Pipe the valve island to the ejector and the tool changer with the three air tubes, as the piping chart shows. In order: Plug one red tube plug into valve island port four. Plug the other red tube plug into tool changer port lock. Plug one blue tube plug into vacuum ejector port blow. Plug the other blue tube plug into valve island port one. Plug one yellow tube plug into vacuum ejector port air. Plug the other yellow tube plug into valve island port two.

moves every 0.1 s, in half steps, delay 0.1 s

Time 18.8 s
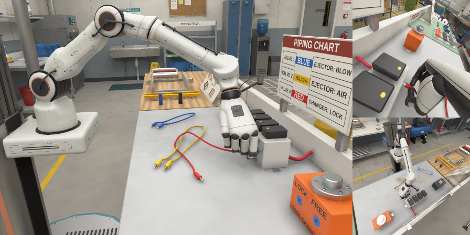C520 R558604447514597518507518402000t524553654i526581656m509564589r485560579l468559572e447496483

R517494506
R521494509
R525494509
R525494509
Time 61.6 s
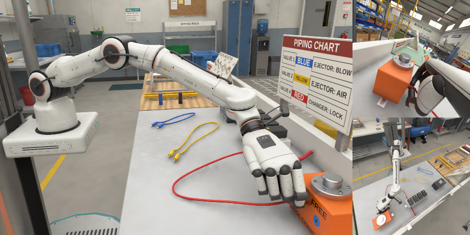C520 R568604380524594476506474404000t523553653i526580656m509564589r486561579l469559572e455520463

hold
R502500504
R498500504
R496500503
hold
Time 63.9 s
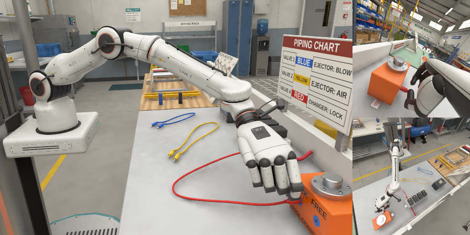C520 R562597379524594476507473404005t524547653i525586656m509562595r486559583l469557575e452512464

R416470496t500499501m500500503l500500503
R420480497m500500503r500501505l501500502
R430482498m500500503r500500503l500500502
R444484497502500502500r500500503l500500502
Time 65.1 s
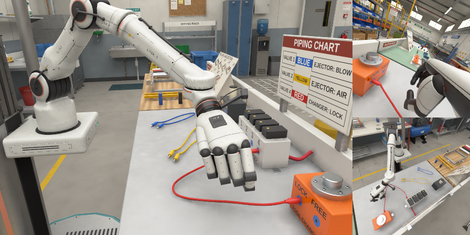C520 R538590377523594476507474404007t524546655i525587657m509562606r486557594l470555584e435489465

B501527500
B501537500
B501546500
B500554500
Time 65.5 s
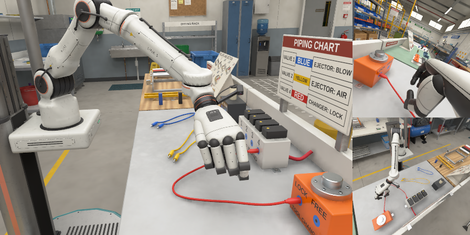C520 R537590390523594476507474404007t524546655i525587657m509562606r486557594l469555585e434489476

B500560500
B501564500
B501568500
B501567501
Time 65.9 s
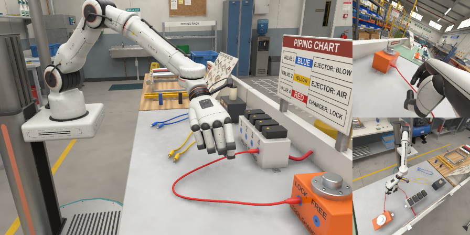C520 R535590417523594476507474404007t524546655i525587657m509562606r486557594l469555585e432489501

B501565501
B501562500
B500557500
B500550500
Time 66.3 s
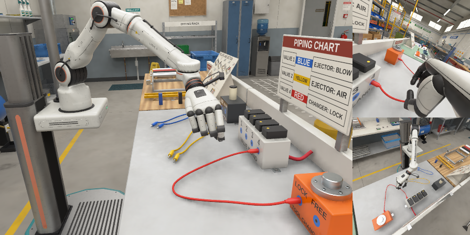C520 R533590445523594476507474404007t524546655i525587657m509562606r486557594l469555585e430489530

B500541500
B501532500
B501521500
B500511500
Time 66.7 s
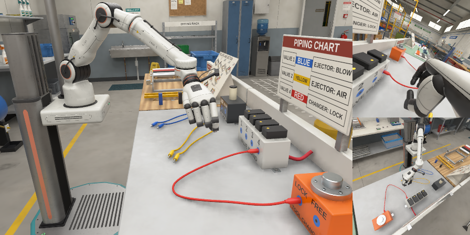C520 R532589462523594476507474404007t524546655i525587657m509562606r486557594l469555585e429489548

hold
hold
hold
hold
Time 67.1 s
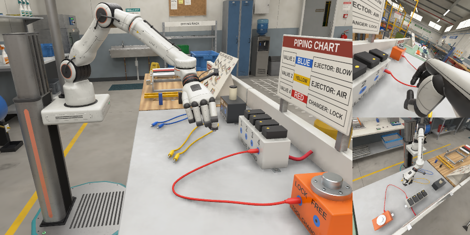C520 R531590463523594476507474404007t524546655i525587657m509562606r486557594l469555585e428489551

hold
R493498511500508500500
R485498520500516500500
R482500532500524500500
R475500537500530502500
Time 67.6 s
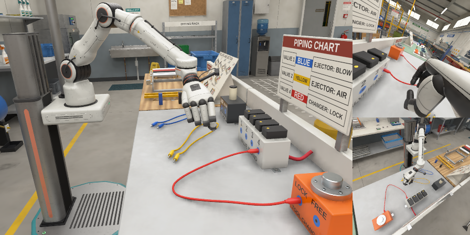C520 R530590465522594475502474403007t524546655i525587657m509562606r486557594l469555585e429489552

R472502545500534502500
R470502547502538502500
R472504547502540502500
R472504547502538504500
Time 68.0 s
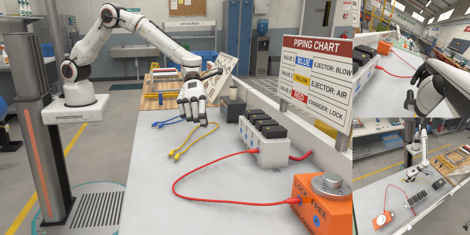C520 R524590473515594471478474406007t524546655i525587657m509562606r486557594l469555585e432490557

R470506547502538504500
R470506547502538502500
R472504547502538502500
R472504547502540502500
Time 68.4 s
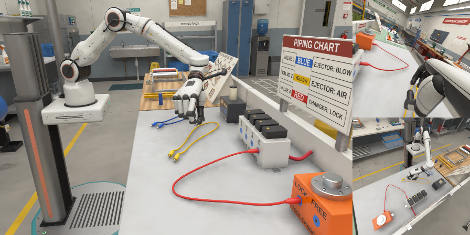C520 R518592483506595469453475416007t524546655i525587657m509562606r486557594l469555585e437494560

R472506545504540502500
R470506545504540502500
R470506545502538502500
R470506547502538500500
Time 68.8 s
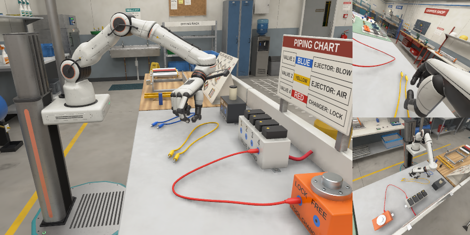C520 R512593493496595470430476432007t524546655i526587657m509562606r486557594l469555585e442499562

R470506547502540500500
R470504545504540500500
R471506543504538502500
R469506543504538502500
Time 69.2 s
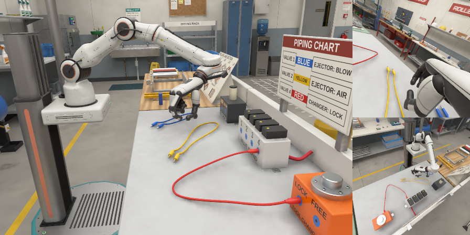C520 R505594503489596473414477454007t524546655i526587657m509562606r486557594l469555585e445504562

R469506543502540500500
R469506543502540500500
R469506545504538500500
R469506545504538500500
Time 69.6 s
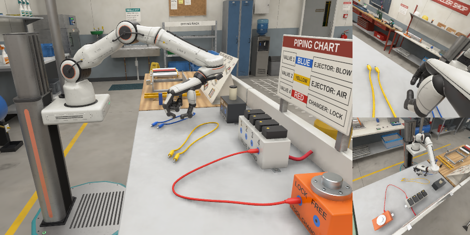C520 R499596513482596478405477480007t524546655i526587657m509562606r486557594l469555585e447508561

R469506543502540500500
R469506545502540498500
R469506545502540498500
R469506545502540500500
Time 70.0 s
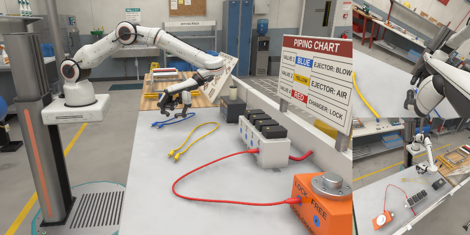C520 R493597523477596485403478508007t524546655i526587657m509562606r486557594l469555585e446507560

R469506543504540500500
R469506541504538498500
R471506537502536498500
R476508535502532498500
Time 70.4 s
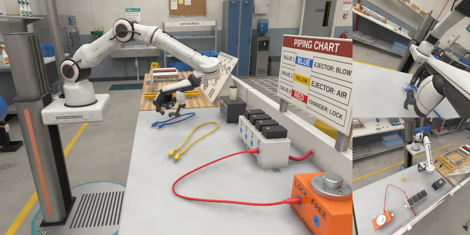C520 R486599532475596493409478535007t524546655i526587657m509562606r486557594l469555585e444504558

R481508528502528498500
R483510520502522498500
R488514513502516498500
R493516505502510498500
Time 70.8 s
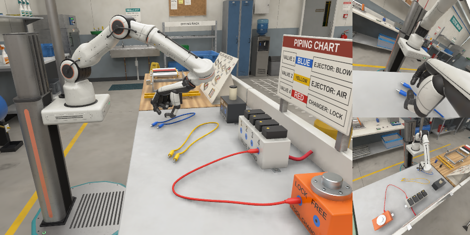C520 R482601539474597499418479553007t524546655i526587657m509562606r486557594l469555585e441501556

R496512502502506500500
hold
R500498502500500498500
hold
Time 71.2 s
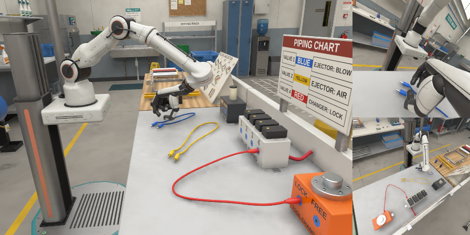C520 R482604540474597501421478557007t524546655i526587657m509562606r486557594l469555585e441502555

hold
R498498500
hold
R496498498
hold
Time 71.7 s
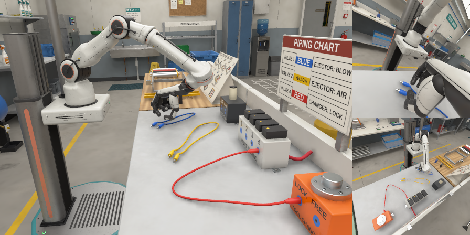C520 R482604540475597501420479557007t524546655i526587657m509562606r486557594l469555585e441501555

hold
R498498500
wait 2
R496514498500498500500
R495528495500496500500
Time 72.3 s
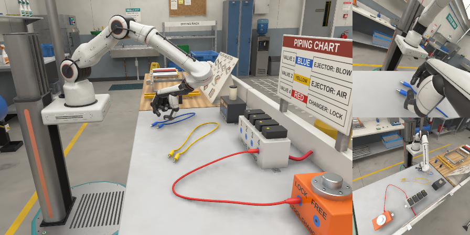C520 R482604539475597501420479557007t524546655i526587657m509562606r486557594l469555585e441501555

R497536496500496500500
R496534498500496500500
R498530498
R498522500
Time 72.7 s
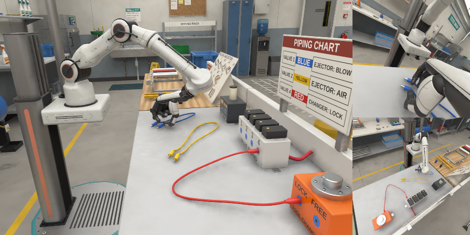C520 R481612538474597500419478554007t524546655i526587657m509562606r486557594l469555585e443505554

R498512500
hold
hold
Rt500502500i500497500
Rt500504500i500495500
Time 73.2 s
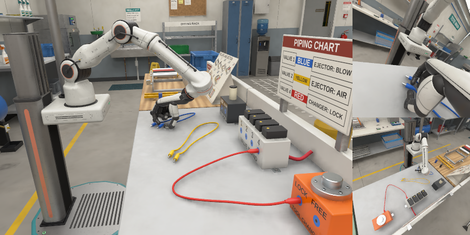C520 R481614538475597500419479554006t524547654i526587657m509562606r486557594l469555585e444506554

Rt500504500i500495500
Rt500504500i500495500
Rt500499501i500499500
Rt501507496i502491495m500500498r500501498l501501498
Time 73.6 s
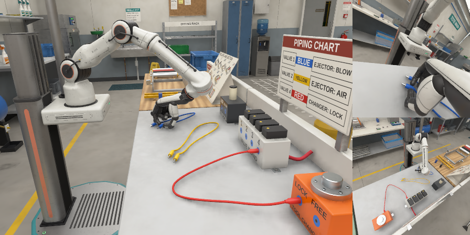C520 R481614538475597500419479554001t524550655i525582657m509562606r486557594l469555585e444506554

Rt503517491i504482489m500499495r500500496l501501496
Rt503525486i505476485r500500496
Ri504478486m500500495r500500496l501501496
Rt503525487i503477486m500500495r500500496l501501497
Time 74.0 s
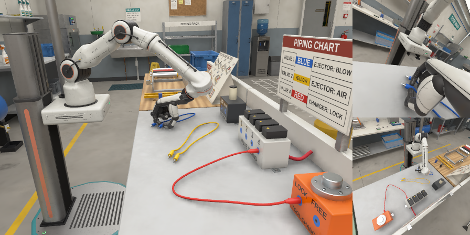C520 R481614538475597500419479554000t525552654i528579656m509561601r486557590l470556581e444507554

Rr499500496l501501497
Rm500500496r499501496l500501497
Rt504525486m500500496r500501496l500500497
Ri504476485m500500496r500501496l500501497
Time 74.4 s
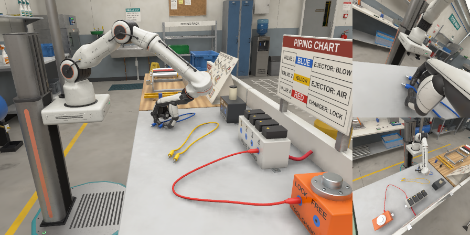C520 R481614538475597500419479554000t524552654i527580656m509561596r486557585l470558577e444507554

Rm500500496r500501497l500501497
R498496502
R498492502m500502498r499502498l500501498
R498484500
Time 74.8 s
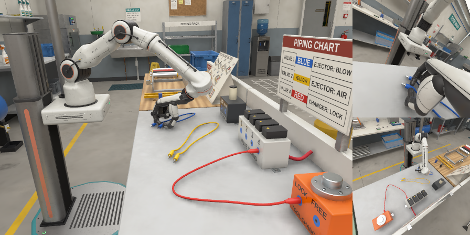C520 R481614538475597500419479554000t525552654i527580656m509562591r486558581l469559573e444506554

R498478500
R498472500m500501499r500502499
R500470502
R500474502
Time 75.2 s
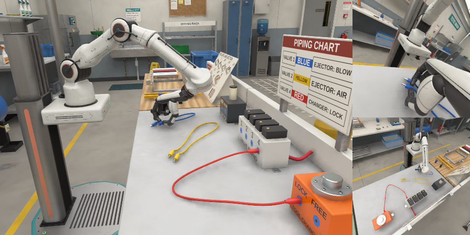C520 R481610538475597500419479554000t525552654i527580656m509564590r486560580l469560572e443504554

R498480500
R498488500
hold
hold
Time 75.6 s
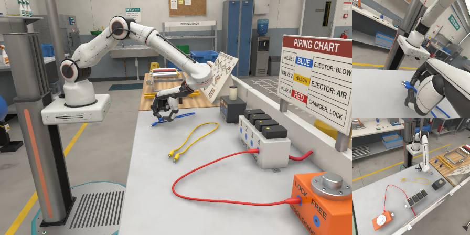C520 R481606538475597500419479554000t525552654i527580656m509564589r486561579l469560572e441502555

hold
hold
R498494502498492498500
R500488504498484498500
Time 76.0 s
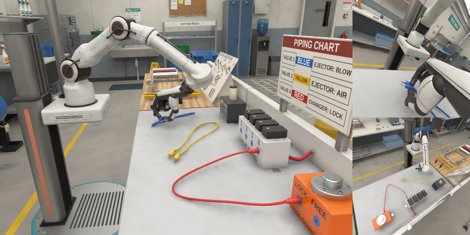C520 R481606538475597500418479554000t525552654i527580656m509564589r486561579l469560572e442502555

R505482507496476498500
R509482507497472496500
R511480509497466496500
R513480508497464496500
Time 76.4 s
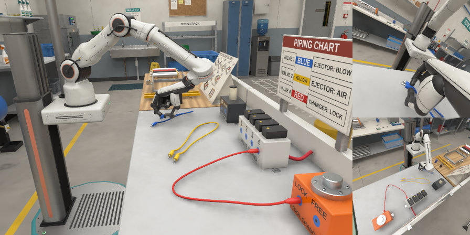C520 R483603539478597494409482538000t525552654i527580656m509564589r486561579l469560572e441499559

R515480510497464494500
R515482510499462494500
R517482510499462494500
R519484510499464494500
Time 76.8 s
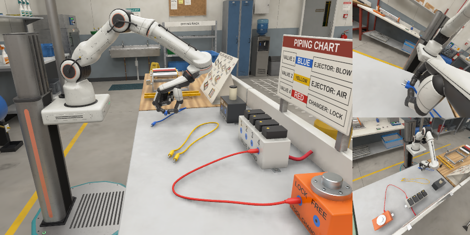C520 R487599540486598487401487511000t525552654i527580656m509564589r486561579l469560572e439495566

R521484509499464494500
R521484509499462494500
R521486509499462494500
R521488509499464494500
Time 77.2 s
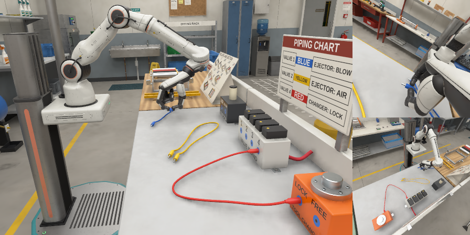C520 R492596542495598484402492483000t525552654i527580656m509564589r486561579l469560572e436490572

R523490509501464492500
R525490509501464492500
R525490507501462494500
R525492507503462494500
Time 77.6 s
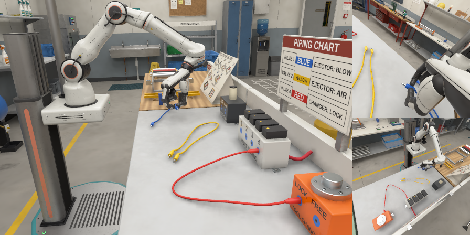C520 R498594544504599484410496457000t525552654i527580656m509564589r486561579l469560572e432486577

R525496507503464492500
R528496505503464492500
R530498506503464494500
R530498506505462495500
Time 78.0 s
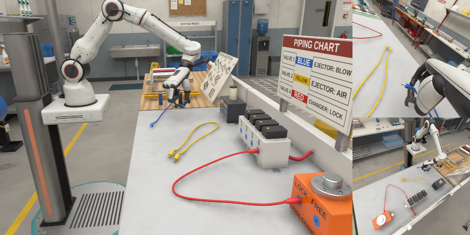C520 R505593546512599488425501433000t525552654i527580656m509564589r486561579l469560572e428482580

R530500506505462495500
R530502504505464493500
R532506504505464493500
R532508502505462495500
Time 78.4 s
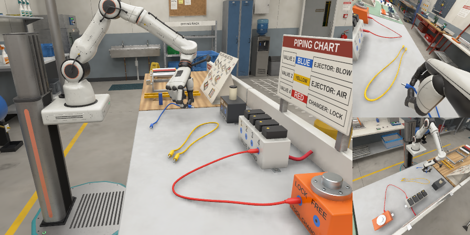C520 R513594547518598496447506415000t525552654i527580656m509564589r486561579l469560572e425479580

R532508502507462495500
R532512502507464495500t505525485i504477486
R534514500506464497500
R534516500506464497500
